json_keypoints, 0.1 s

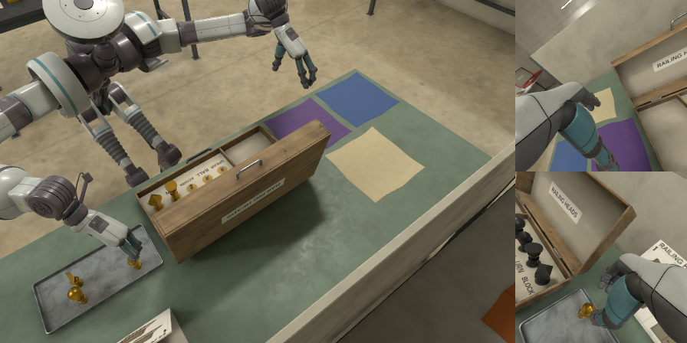R 751 -392 138, 0 0 -100, 96 27 0, 50, tips 21 23 153, 30 93 155, 6 93 154. L 752 369 308, 0 0 -100, -100 0 0, 119, tips 22 14 152, 30 -130 154, 6 -130 154. Base. Camera 1358 -429 1056, -43 43 -79, 74 67 -4
{"right": {"points": [750.3, -392.2, 258.3, 717.2, -401.9, 138.2, 784.2, -383.0, 138.4], "thumb": [21.0, 22.8, 153.4], "index": [29.9, 92.7, 154.8], "middle": [5.9, 92.9, 154.4]}, "left": {"points": [751.6, 368.8, 428.1, 682.1, 368.7, 308.1, 821.1, 368.7, 308.1], "thumb": [21.5, 13.7, 151.9], "index": [29.9, -129.6, 153.6], "middle": [5.8, -130.1, 154.5]}, "base": [0.0, 0.0, 0.000]}

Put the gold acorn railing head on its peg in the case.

{"right": {"points": [751.1, -394.0, 243.3, 718.1, -403.7, 123.2, 785.3, -384.7, 123.4], "thumb": [21.2, 22.5, 153.4], "index": [29.8, 92.8, 154.8], "middle": [5.9, 93.0, 154.3]}, "left": {"points": [751.6, 368.9, 428.1, 682.0, 368.8, 308.1, 821.0, 368.8, 308.0]}, "base": [0.0, -0.1, 0.000]}
